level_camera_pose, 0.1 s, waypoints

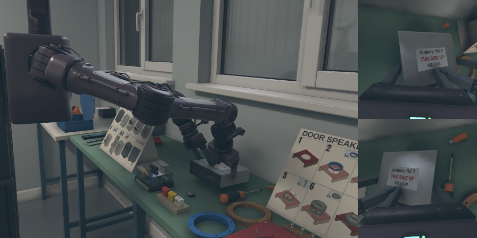R 176 414 1077, 11 87 48, 69 29 -67, 86. L 117 414 1166, 49 87 -10, 33 -29 -90, 85. Base. Camera 498, 0 20 98, 100 -2 0
R544604519511587548569529433086 L529604542549587490533471410085 B500500500

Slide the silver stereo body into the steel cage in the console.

R519589520505585553572534439080 L510589533550585483529466411080
